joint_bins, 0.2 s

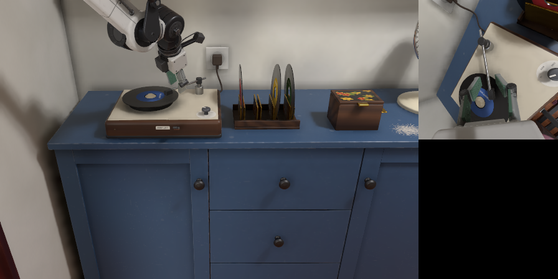R joints -24 54 134 20 65 5, 782 422 122, 26 45 -85, 32 -87 -37, 34. Torso joints 379. Base. Camera 402 -642 538, 37 80 -48, 91 -42 -1

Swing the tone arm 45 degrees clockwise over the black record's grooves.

133 111 127 130 129 123 120 128 128 128 128
